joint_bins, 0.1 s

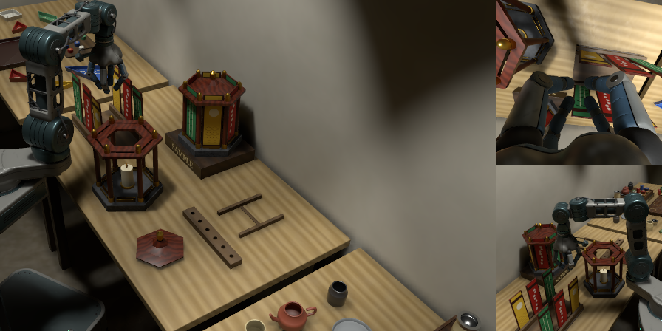R joints 48 -52 -1 99 3 82 -23, 492 -108 287, 0 -1 -100, 91 41 0, 31, tips 0 -25 157, 25 0 158, 0 25 157, -25 0 157. Torso joints 576. Base. Camera -892 -1194 1269, 74 29 -60, 42 -90 8

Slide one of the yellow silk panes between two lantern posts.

126 128 125 133 124 126 143 49 128 128 128 128 128 128 128 128 128 128 128 128 128 128 128 128
